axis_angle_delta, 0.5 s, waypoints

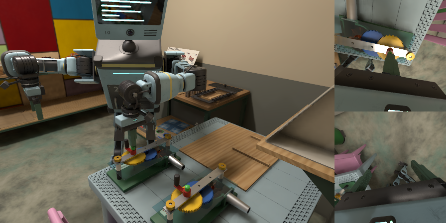R 393 -389 932, 1 0 -100, -81 -58 -1, 110. L 566 32 873, 0 0 -100, 61 -79 1, 0. Base. Camera 1263 96 1308, -91 9 -40, 9 100 2

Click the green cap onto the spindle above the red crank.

right position: 0.0 0.0 0.0
left position: 0.0 0.0 0.0; gripper: 2.5
base: 0.0 0.0 0.0
